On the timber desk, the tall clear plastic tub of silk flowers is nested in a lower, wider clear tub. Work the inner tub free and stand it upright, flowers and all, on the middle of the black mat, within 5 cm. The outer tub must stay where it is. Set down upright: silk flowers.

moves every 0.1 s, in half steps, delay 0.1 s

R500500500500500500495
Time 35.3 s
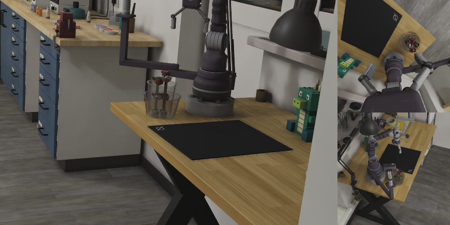C516 R520561690500600500404500528092e543526730

R493504501500498500500
R484510503500496500480
R471520506500490497500
R458528509499486496500
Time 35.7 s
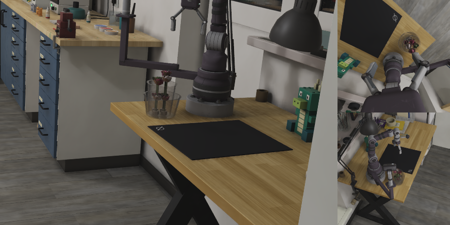C516 R518562691500600500403500526076e543526730

R449536512499484496500
R443542517500482497482e470508468
R439552521500480494500e454512471
R438556526500476494500e442514481
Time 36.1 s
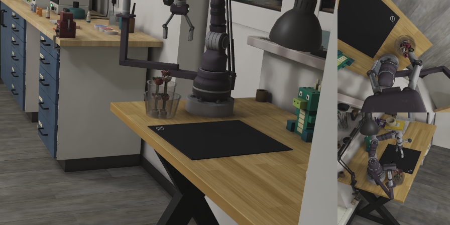C516 R509569693503600500401503516062e539527725

R435562532499474493473
R429574540499470493500
R425586548499468493471
R429588550499468493500
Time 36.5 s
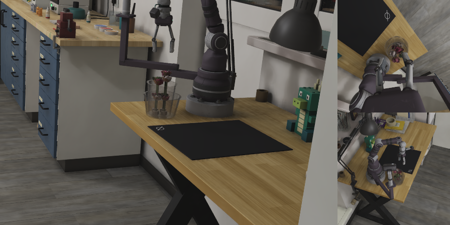C516 R499579698507600501400507503038e531529725

R441580545498470494482e456520519
R458562534499476496500e472514511
R475544524e485508505
R488524513499492498500e493504501
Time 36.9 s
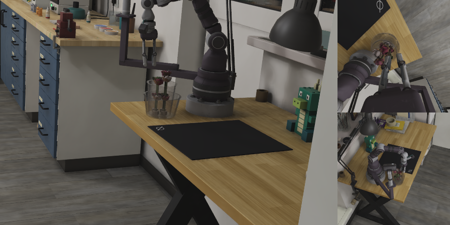C516 R490592705511599502402511486016e521533728

hold
hold
hold
hold
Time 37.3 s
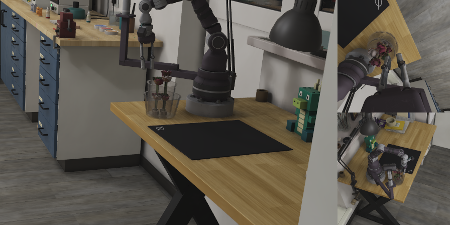C516 R489593706511599501402511485016e521533729

R500510500
R501522502
R501542502
R504556502
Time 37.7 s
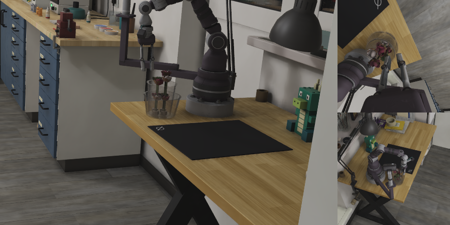C516 R489595706511599501402511485016e520533729

R506560500
R508558501500500500500e488510492
R506550500e489508491
R506540500e492508491
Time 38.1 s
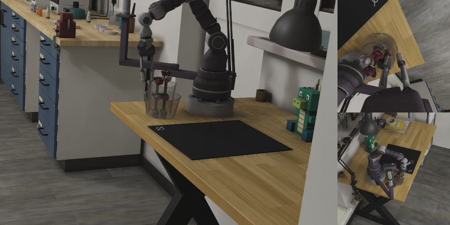C516 R490605706511599502402511485016e518535729

R503528500e494506492
R503520500
hold
hold
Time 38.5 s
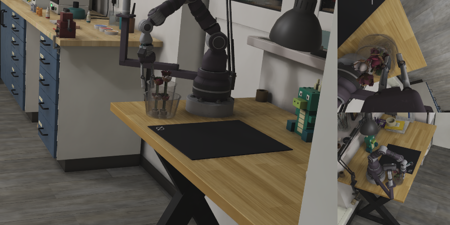C516 R490610706511599502402511485016e517536727

hold
R500500500500500500484
hold
hold
hold
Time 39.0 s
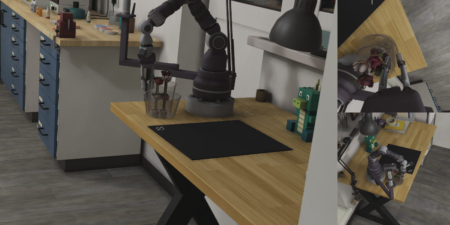C516 R490610706511599501402511485013e517536727

hold
hold
hold
hold
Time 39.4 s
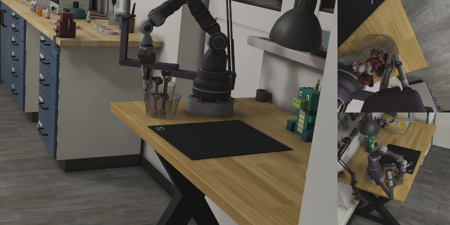C516 R490610706512599502402512485003e517536727

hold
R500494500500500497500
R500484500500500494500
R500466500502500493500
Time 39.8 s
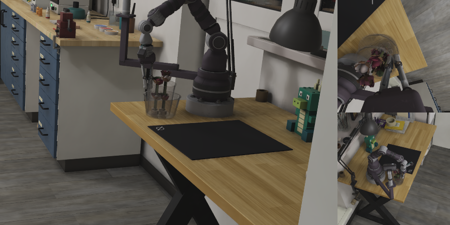C516 R490609706513599502402513485003e517536727

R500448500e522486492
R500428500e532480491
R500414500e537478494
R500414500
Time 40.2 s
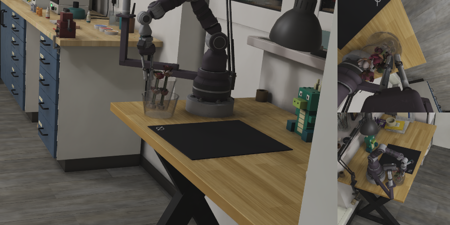C516 R490599706515599502402515485005e521533726

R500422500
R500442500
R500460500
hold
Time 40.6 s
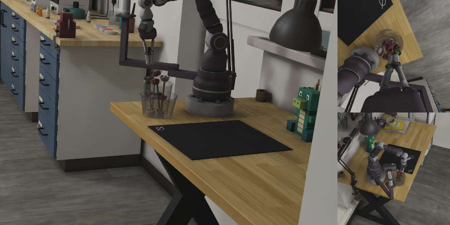C516 R490589706515599502402515485000e524531726

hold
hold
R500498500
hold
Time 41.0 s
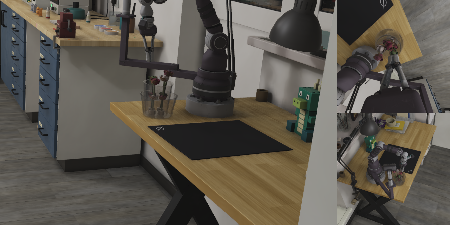C516 R490587706515599502402515485000e525531726

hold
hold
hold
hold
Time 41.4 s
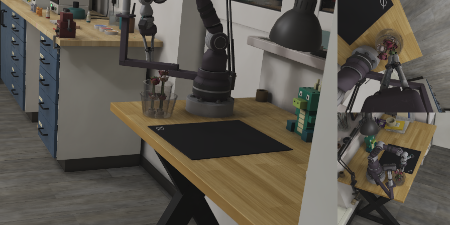C516 R490587706515599502402515485000e525531726

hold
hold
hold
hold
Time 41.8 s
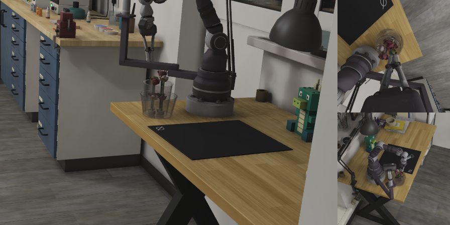C516 R490587706515599502402515485000e525531726

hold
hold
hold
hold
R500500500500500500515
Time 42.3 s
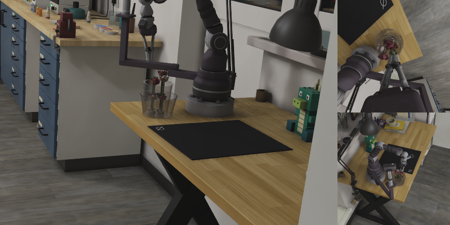C516 R490587706515599502402515485000e525531726

hold
hold
hold
hold
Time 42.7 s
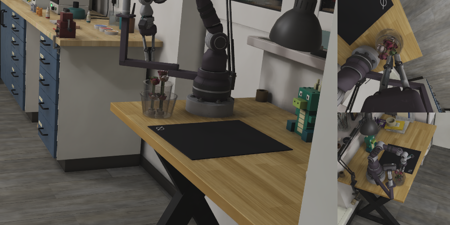C516 R490587706515599502402515485009e525531726

hold
R500502500
R497510500
R492520499500502503500
R483540499500502506500
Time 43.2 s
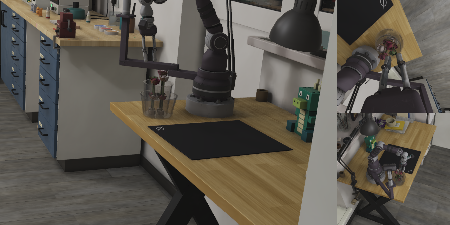C516 R490588706515599502402515485015e524531726

R477558498498502507500
R480572498
R489574499498502504500
R498570501
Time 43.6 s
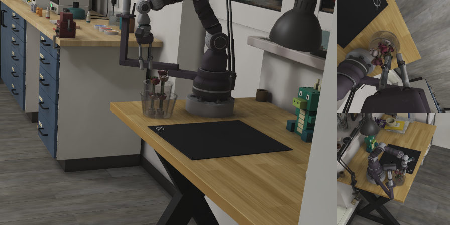C516 R487595706512599502402512486015e522533725

R504560502
R506550500
R506540500
R503528500
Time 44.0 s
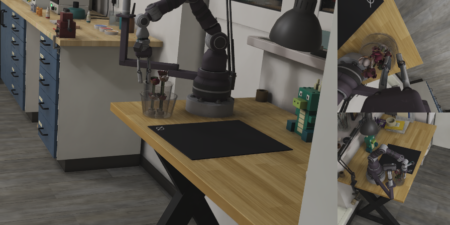C516 R487606706511599501402511486015e518535725

R503520500
hold
hold
hold
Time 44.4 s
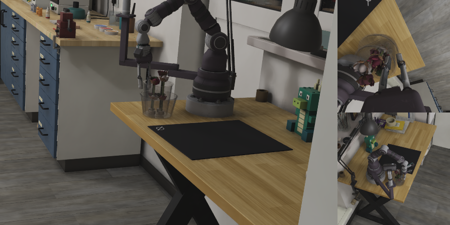C516 R488610706511599501402511486015e517536724

R500500500500500500485
hold
hold
hold
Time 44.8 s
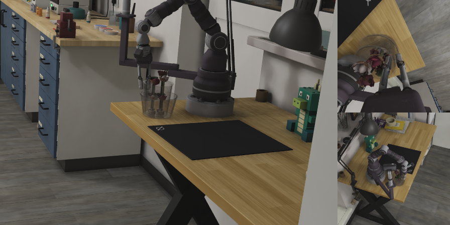C516 R488610706511599501402511486005e517536724

hold
hold
hold
R500494500500500497500
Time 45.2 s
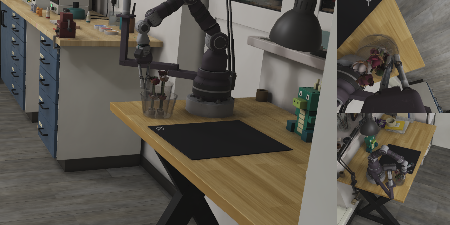C516 R488610706511599501402512486003e517536724

R500484500500500494500
R500466500502500493500
R498448501
R500426500502500496500
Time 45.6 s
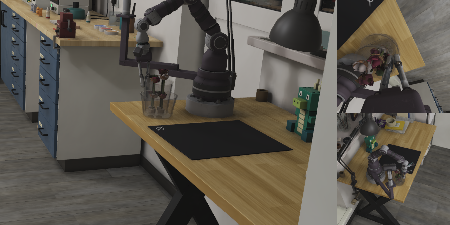C516 R488607706514599502402514486003e518536725

R500414500
R500414500
R500424500
R500442500
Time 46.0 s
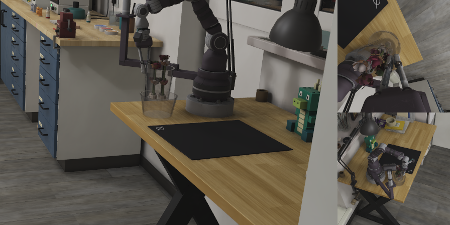C516 R488594706515599502402515487003e522533725

R500460500
R500478500
hold
hold
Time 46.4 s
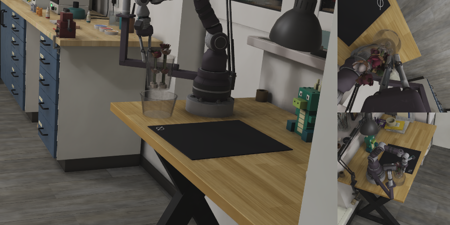C516 R488587706515599502402516487003e523532725

hold
R506500495
R514500488
R528502474
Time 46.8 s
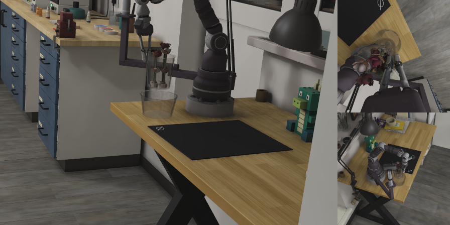C516 R488587705515599502402516486003e523532725

R542502459
R560502441
R577504427
R586508416
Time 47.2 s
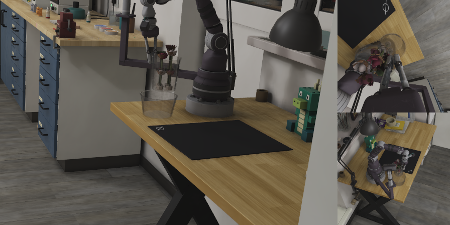C516 R494587700515599503402515487003e525531725

R592514411499500498500
R595520408
R595528408
R595534408
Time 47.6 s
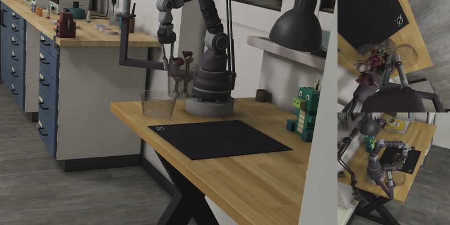C516 R510590684515599503402515486003e528531720

R594542410
R593546412
R589550416
R578548425
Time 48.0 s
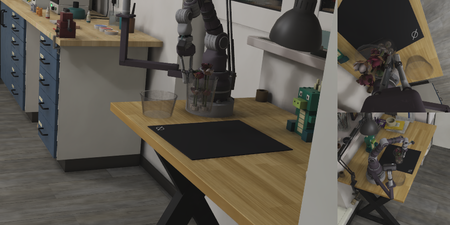C516 R523596671515599503402515486003e528534713

R566546436
R548544454
R532542467
R518538482
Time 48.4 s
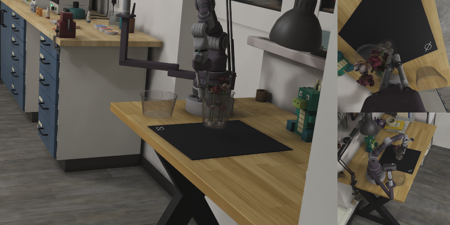C516 R535604660515599502402515486003e531541702

R509534489
R505526496
R503520497
hold
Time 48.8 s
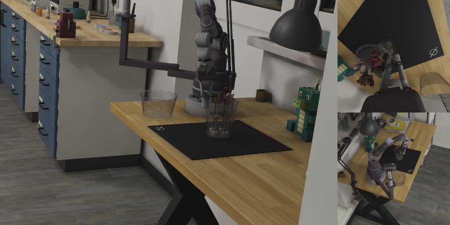C516 R537609658515599502402516486003e531543700

hold
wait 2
R500500500500500500510
hold
hold
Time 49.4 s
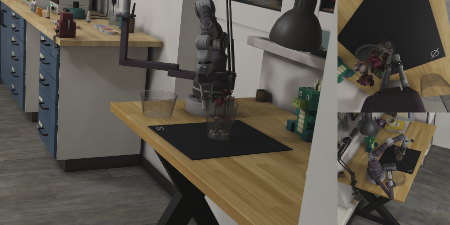C516 R538610658515599502402516486003e531544699

hold
hold
hold
R497496500
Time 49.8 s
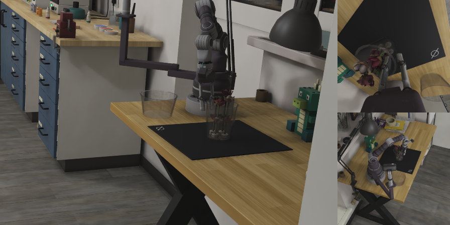C516 R538610658515599502402516486016e531544699

R497488500
R494470500
R494448500
R492426499
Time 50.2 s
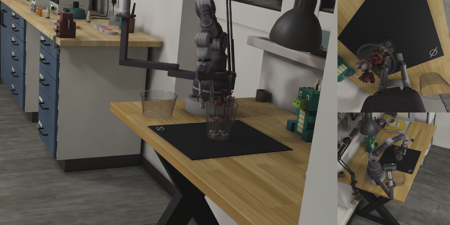C516 R537606658515599502402516486016e531542700

R492410499
R490404498500500500540
R492406499500500500540
R494420500500500500540
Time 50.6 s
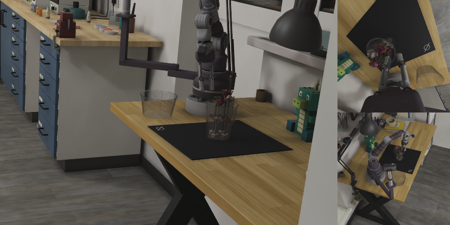C516 R535592658515599502402515487018e535539703

R494440500500500500540
R497464500500500500540
R497482500500500500540
R500492500500500500540
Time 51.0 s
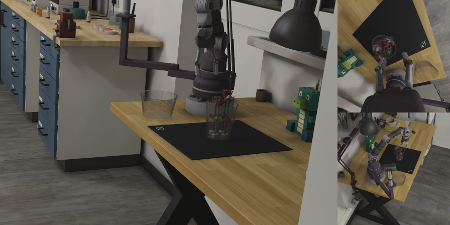C516 R535584657515599502402515487050e537538703

R500498500500500500540
R500500500500500500534
hold
hold
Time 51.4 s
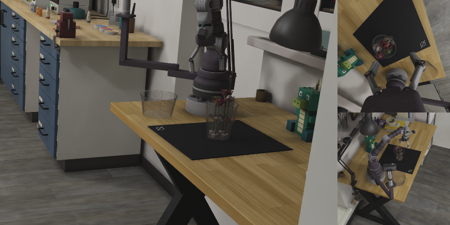C516 R534583657515599502402515487085e537538703

hold
hold
hold
hold
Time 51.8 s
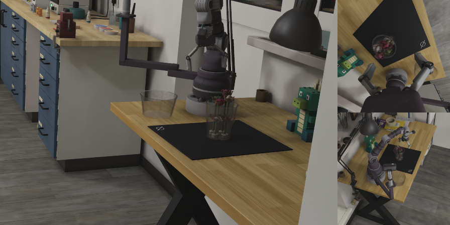C516 R534583657515599502402515487092e537538703

hold
hold
hold
hold
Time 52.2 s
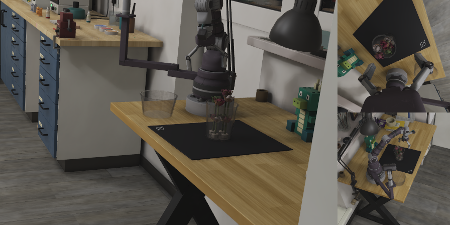C516 R534583657515599502402515487092e537538703

hold
